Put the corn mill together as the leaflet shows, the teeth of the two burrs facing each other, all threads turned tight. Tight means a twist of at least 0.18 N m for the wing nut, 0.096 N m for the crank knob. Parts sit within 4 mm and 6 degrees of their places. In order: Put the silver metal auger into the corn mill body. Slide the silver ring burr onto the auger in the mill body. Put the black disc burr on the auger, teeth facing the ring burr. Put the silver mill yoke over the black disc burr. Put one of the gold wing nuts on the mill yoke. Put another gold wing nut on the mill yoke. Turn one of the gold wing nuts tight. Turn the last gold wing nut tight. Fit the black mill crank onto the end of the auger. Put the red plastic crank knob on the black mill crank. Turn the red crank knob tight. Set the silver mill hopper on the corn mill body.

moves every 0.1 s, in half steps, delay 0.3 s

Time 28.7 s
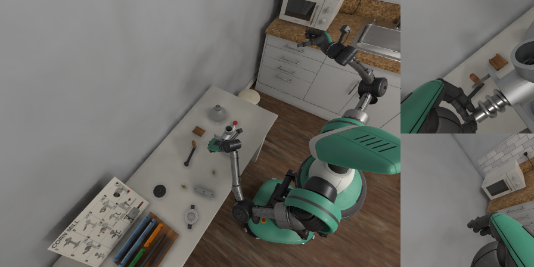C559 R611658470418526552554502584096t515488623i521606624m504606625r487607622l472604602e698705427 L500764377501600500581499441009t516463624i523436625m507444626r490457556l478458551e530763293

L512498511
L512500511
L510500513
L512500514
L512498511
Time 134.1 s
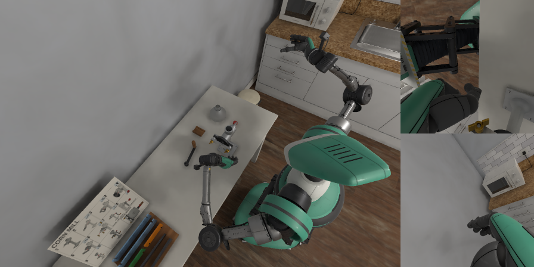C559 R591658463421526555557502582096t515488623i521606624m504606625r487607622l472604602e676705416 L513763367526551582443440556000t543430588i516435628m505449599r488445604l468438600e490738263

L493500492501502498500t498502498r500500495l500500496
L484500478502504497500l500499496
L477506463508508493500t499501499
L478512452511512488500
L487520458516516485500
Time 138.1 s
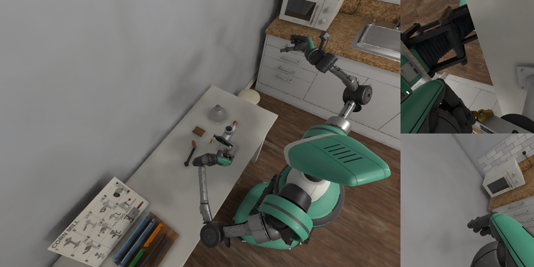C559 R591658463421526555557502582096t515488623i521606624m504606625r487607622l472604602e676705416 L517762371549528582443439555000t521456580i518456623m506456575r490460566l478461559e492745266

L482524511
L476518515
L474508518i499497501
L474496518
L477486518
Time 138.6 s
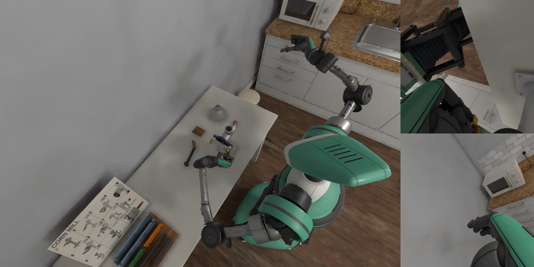C559 R591658463421526555557502582096t515488623i521606624m504606625r487607622l472604602e676705416 L516769372550528582443440555000t521456580i517452624m506456575r490460566l478461559e493747266

L480478513i500501500
L486472509
L494468505
L503468500
L510470493i500503499
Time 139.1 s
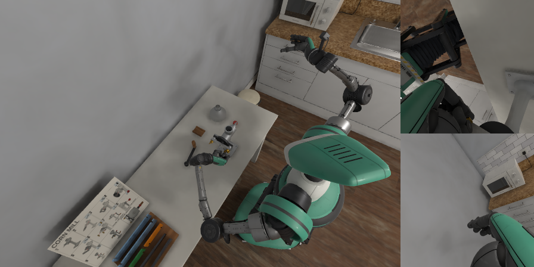C559 R591658463421526555557502582096t515488623i521606624m504606625r487607622l472604602e676705416 L510768376550528582443440556000t521456580i516447626m506456575r490460566l478461559e492747271

L518474489i500504499
L525482486i500504499
L527490483
L527502483i500502499
L526512485
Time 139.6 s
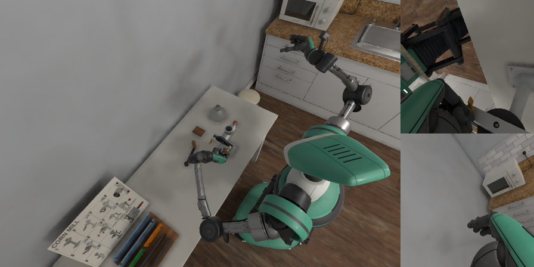C559 R590658463421526555557502582096t515488623i521606624m504606625r487607622l472604602e676705416 L511761375549528582443439555000t521456580i517451625m506456575r490460566l478461559e491745271

L521522488
L514526491i500498501
L508530496i499497501
L500532500
L490528507i499496502
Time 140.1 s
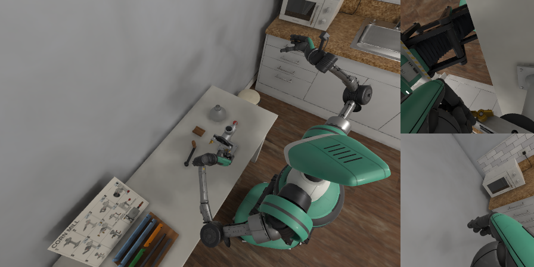C559 R591658463421526555557502582096t515488623i521606624m504606625r487607622l472604602e676705416 L517762372549528582443439555000t521456580i518458622m506456575r490460566l478461559e492745266

L482524511
L476518515i499497501
L474508518i500499500
L473496520i500499500
L475486517i500499500
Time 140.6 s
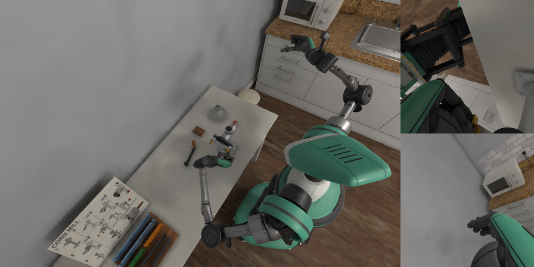C559 R591658463421526555557502582096t515488623i521606624m504606625r487607622l472604602e676705416 L516769372550528582443440555000t521456580i517453624m506456575r490460566l478461559e493748266

L480480513i499496501
L486472509i500503499
L494468505
L503466500i501507498
L510470493i501507498
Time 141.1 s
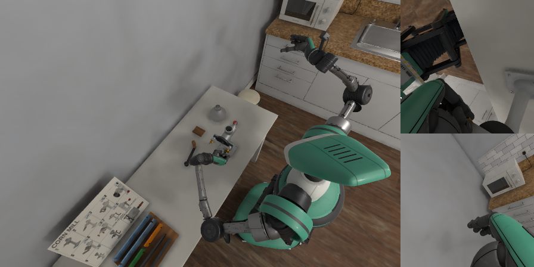C559 R591658463421526555557502582096t515488623i521606624m504606625r487607622l472604602e676705416 L511769376550528582443440556000t521456580i517448626m506456575r490460566l478461559e492747271

L518474489i501506498
L524484485i500501499
L527494483i500502499
L522500487
Li500499500
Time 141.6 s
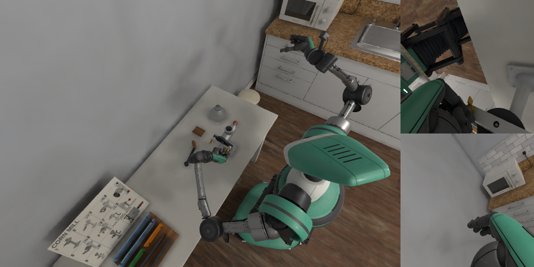C559 R590658463421526555557502582096t515488623i521606624m504606625r487607622l472604602e676705416 L511761376549528582443439555000t521456580i518454624m506456575r490460566l478461559e491745271

L506502499i500501500
hold
hold
Li500501499
L504502498
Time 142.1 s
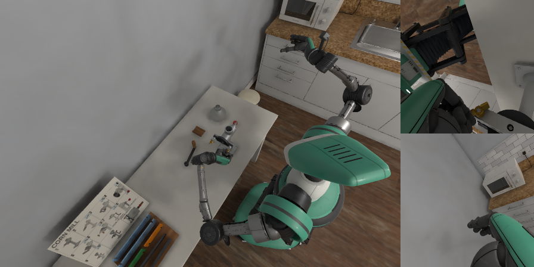C559 R591658463421526555557502582096t515488623i521606624m504606625r487607622l472604602e676705416 L515760373549528582443439555000t521456580i518458622m506456575r490460566l478461559e492745268

L505506496500502500500i500499500
L506508495
L508508496
L508508496i499498501
L507508498
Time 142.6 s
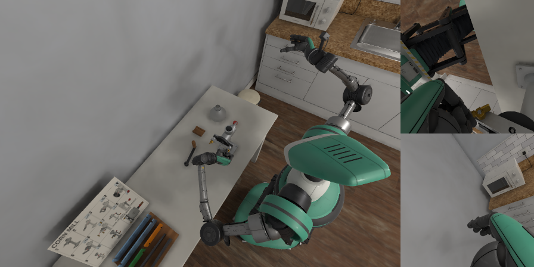C559 R591658463421526555557502582096t515488623i521606624m504606625r487607622l472604602e676705416 L516761373550528582443440556000t521456580i519461620m506456575r490460566l478461559e492745268

L505508496
L505510496
L504510498
L503512500
L500514500i499496502
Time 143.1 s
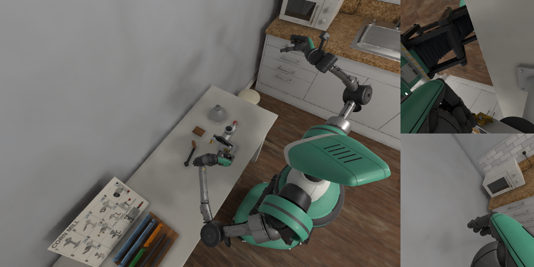C559 R591658463421526555557502582096t515488623i521606624m504606625r487607622l472604602e676705416 L517763372550528582443440556000t521456580i519461620m506456575r490460566l478461559e492746267

L499516502
L496516505i499495503
L494514508
L494512508
L496512509i499496502
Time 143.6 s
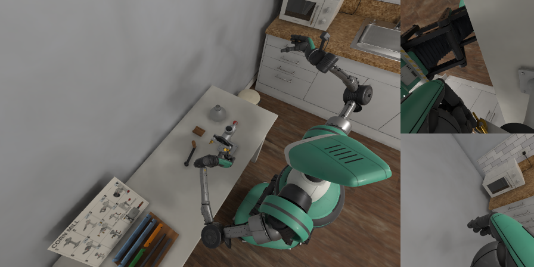C559 R591658462421526555557502582096t515488623i521606624m504606625r487607622l472604602e676705416 L518766371550528582443439556000t521456580i519463619m506456575r490460566l478461559e493747265

L496510512i499496501
L494510511i499496501
L492506511
L490506507i500499501
L490504507i500499501
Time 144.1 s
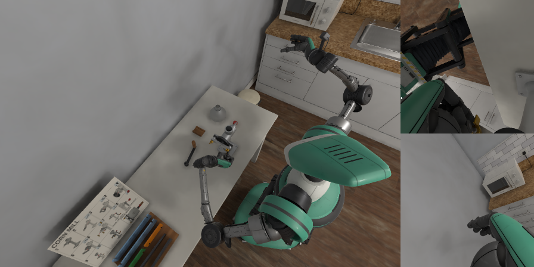C559 R591658462421526555557502582096t515488623i521606624m504606625r487607622l472604602e676705416 L517768372550528582443440556000t521456580i518456623m506456575r490460566l478461559e493748266

L490502507i500501500
L490502507i501505498
L490502507i501506497
L490500507
L490496507i501506498
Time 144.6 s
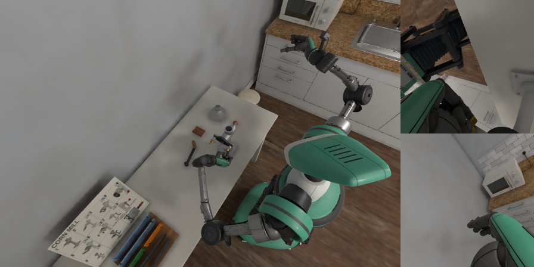C559 R591658463421526555557502582096t515488623i521606624m504606625r487607622l472604602e676705416 L515769373550528582443440556000t521456580i517451625m506456575r490460566l478461559e493748268

L488494506i501504498
L488494506i502510496
L488492509i502510496
L490492507i501508497
L491490506i501510495
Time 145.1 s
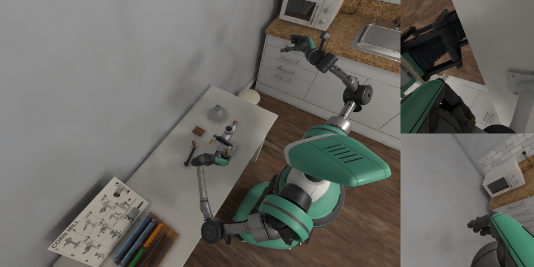C559 R591658463421526555557502582096t515488623i521606624m504606625r487607622l472604602e676705416 L513769375551529581443440556000t521456580i517452624m506456575r490460566l478461559e493748270

L492488504i501511495
L492486504
L492484504i502511495
L495482504
L495482504
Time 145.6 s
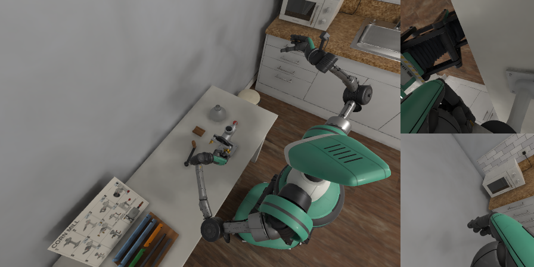C559 R591658463421526555557502582096t515488623i521606624m504606625r487607622l472604602e676705416 L511768376550529581443440556000t521456580i518453624m506456575r490460566l478461559e492747271

L496480502i501514494
L498480503
L500500500500500500500i501514494
Li502516493
hold
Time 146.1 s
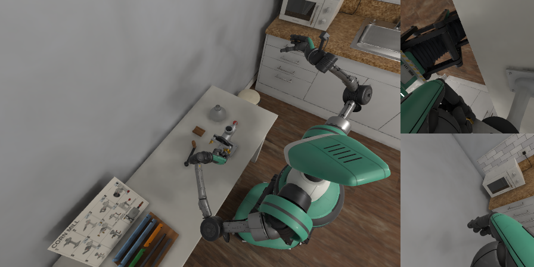C559 R591658463421526555557502582096t515488623i521606624m504606625r487607622l472604602e676705416 L511766376550529581443440557000t521456580i518450625m506456575r490460566l478461559e492747272

hold
hold
hold
L497488500503500500500
L496482499504498501500
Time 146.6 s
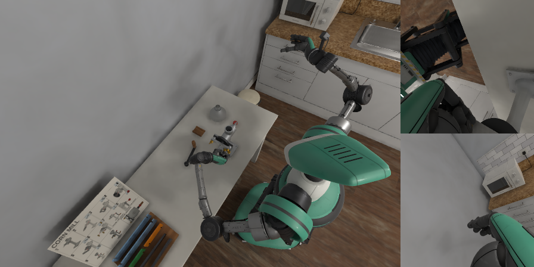C559 R591658463421526555557502582096t515488623i521606624m504606625r487607622l472604602e676705416 L511767376551529581443440557000t521456580i518456623m506456575r490460566l478461559e492747272

L496482499i502510495
hold
hold
Li502512495
hold
Li501513494
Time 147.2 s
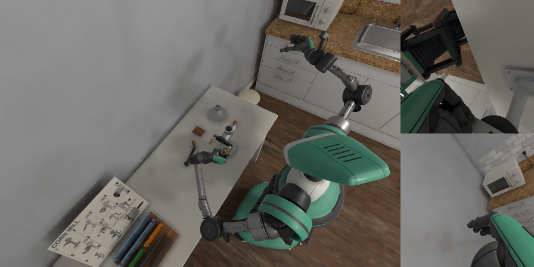C559 R590658463421526555557502582096t515488623i521606624m504606625r487607622l472604602e676705416 L510766376550528582443440556000t521456580i517452625m506456575r490460566l478461559e492747271

L502500491i500515494
L501512481
L493518460
L479516435502502501500
L457514433508504503500i501509495
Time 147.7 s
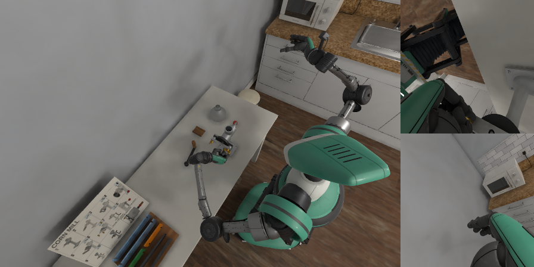C559 R590658463421526555557502582096t515488623i521606624m504606625r487607622l472604602e676705416 L510766376550528582443439555000t521456580i520451625m506456575r490460566l478461559e492747271

L437512458516506505500i498497501
L425508497518506506500
L428504536518504506500i499495502
L448498566517504507500i499496501
L474494585518504509500i499495502
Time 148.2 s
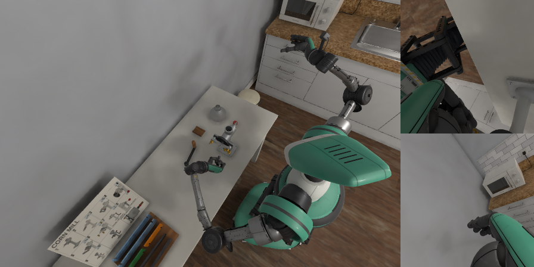C559 R591658462420526555557502582096t515488623i521606624m504606625r487607622l472604602e676705416 L502769364551523583445435552000t521457580i519462620m506456575r490460566l478461559e493746261

L494494572515504506500i500498501
L501496538
L502498511i500499500
hold
Li499499501
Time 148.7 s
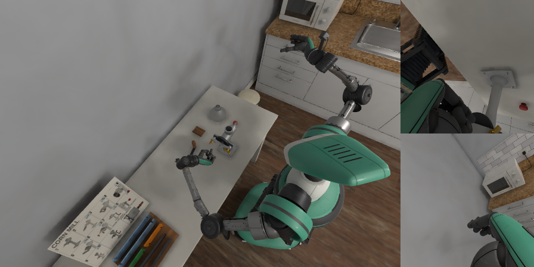C559 R591658463421526555557502582096t515488623i521606624m504606625r487607622l472604602e676705416 L492768379554513583451425544000t521456580i517453624m506456575r490460566l478461559e493748276

L502500501i500501500
L506502512499500502500
L512504524i500499500
L515504534
L513508532499500502500
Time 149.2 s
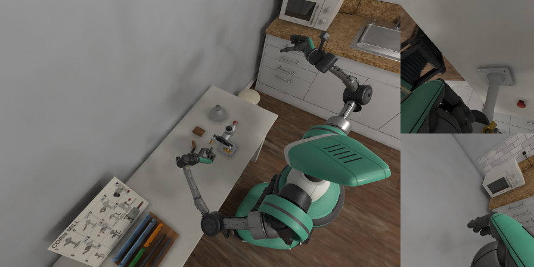C559 R591658463421526555557502582096t515488623i521606624m504606625r487607622l472604602e676705416 L492768380554513583451424543000t521456580i517453624m506456575r490460566l478461559e493748277

L504510525i500501500
L490512517i500502500
L479508515
L476504515i500499500
L477496518
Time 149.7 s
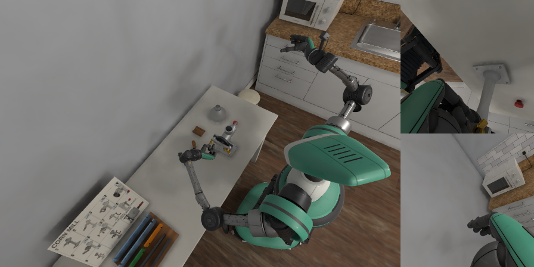C559 R591658463421526555557502582096t515488623i521606624m504606625r487607622l472604602e676705416 L495770387554514583452424544000t521456580i517452624m506456575r490460566l478461559e493748283

L478486516
L482476514i500498501
L488472509i499498501
L495468504
L504468498i500504499
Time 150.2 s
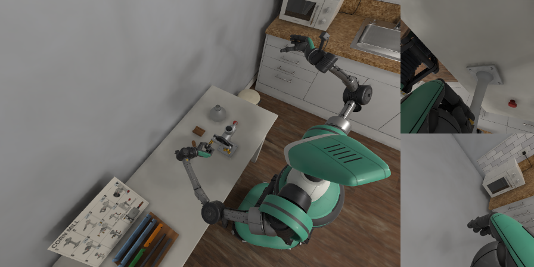C559 R591658463421526555557502582096t515488623i521606624m504606625r487607622l472604602e676705416 L489770391554514583452424544000t521456580i517450625m506456575r490460566l478461559e493746290

L513468492i501505498
L522472487i501506498
L527482480i501504499
L530492480i500502500
L529504481i500502499
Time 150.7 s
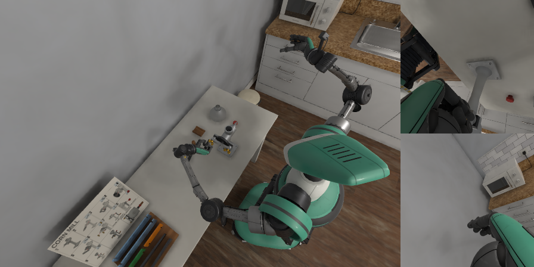C559 R590658463421526555557502582096t515488623i521606624m504606625r487607622l472604602e676705416 L488764392553514583452424544000t521456580i517449626m506456575r490460566l478461559e493743291

L525514483i499498501
L518522489i500499500
L513528492
L507532498
L499532502i499497501
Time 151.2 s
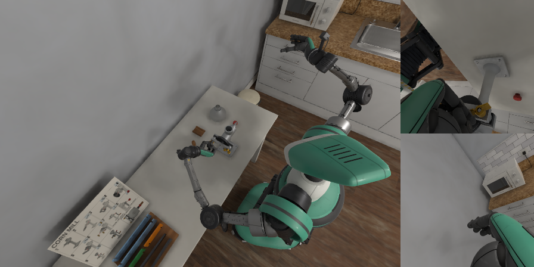C559 R591658463421526555557502582096t515488623i521606624m504606625r487607622l472604602e676705416 L494762388553514583452424543000t521457580i518457623m506456575r490460566l478461559e492745283

L488528509
L480522513i499496501
L475514517i499496501
L474506518i499496501
L474494518i499495502
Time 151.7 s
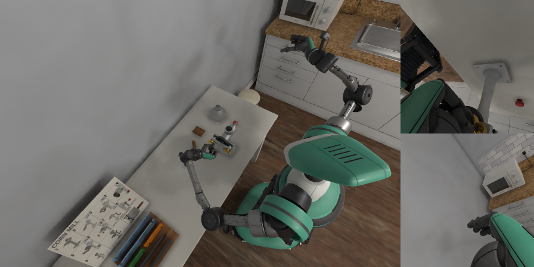C559 R591658463421526555557502582096t515488623i521606624m504606625r487607622l472604602e676705416 L495769387554514583452424544000t521457580i518456623m506456575r490460566l478461559e493748283

L477486518i499495502
L482476514i499495502
L488472509i499499500
L495466504500500500500i500501500
L504468498i500502499
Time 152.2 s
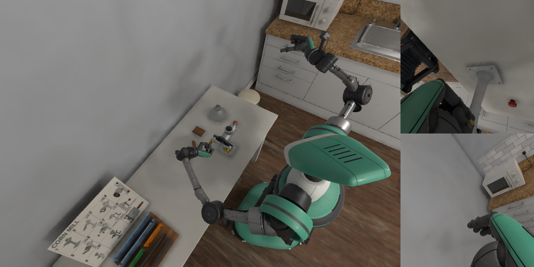C559 R591658463421526555557502582096t515488623i521606624m504606625r487607622l472604602e676705416 L489770391554514583452424544000t521456580i517450625m506456575r490460566l478461559e494746290

L513470492i500503499
L522472487i500501500
L529480481i500504499
L530492480i500502500
L529504481i499500500
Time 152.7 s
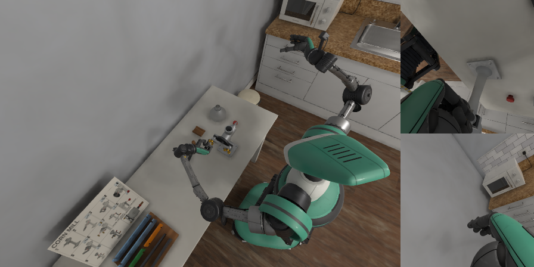C559 R590658463421526555557502582096t515488623i521606624m504606625r487607622l472604602e676705416 L488764392554514583452424544000t521456580i517450625m506456575r490460566l478461559e493743291

L525514483i499498501
L520524487
L513528492i499496501
L506530499
L498530503i499497501
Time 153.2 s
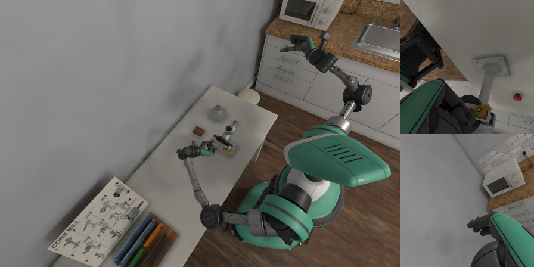C559 R591658463421526555557502582096t515488623i521606624m504606625r487607622l472604602e676705416 L495762388554514583452424544000t521456580i518455624m506456575r490460566l478461559e492745284

L488528509i499498501
L482524511
L476514515
L474504518
L474494518
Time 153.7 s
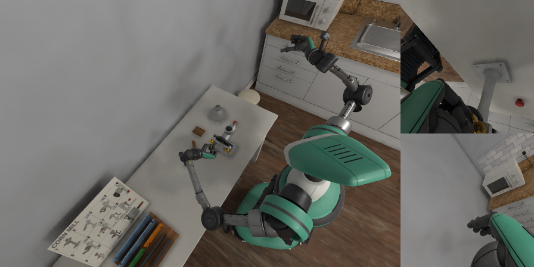C559 R591658463421526555557502582096t515488623i521606624m504606625r487607622l472604602e676705416 L496768387554514583452424544000t521456580i517452624m506456575r490460566l478461559e493748283

L477486518i500503499
L482476514
L488472509i500504499
L496468502
L504468498
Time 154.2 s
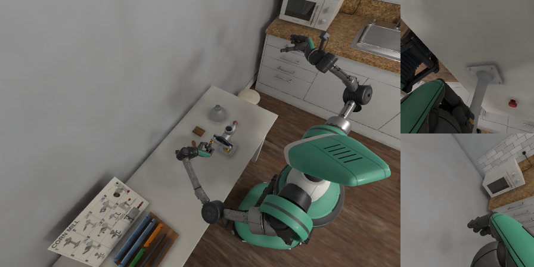C559 R591658463421526555557502582096t515488623i521606624m504606625r487607622l472604602e676705416 L490770391554514583452424544000t521456580i517449626m506456575r490460566l478461559e494746290

L512468494i501505498
L518474489
L525486483
L525496483i500501500
L518500489i499497501
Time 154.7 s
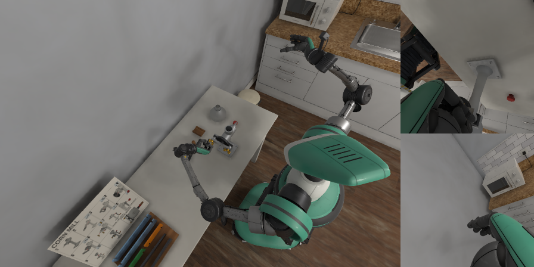C559 R591658463421526555557502582096t515488623i521606624m504606625r487607622l472604602e676705416 L489763392554514583452424544000t521456580i517453624m506456575r490460566l478461559e493743291

hold
hold
Li499497501
hold
Li499497501
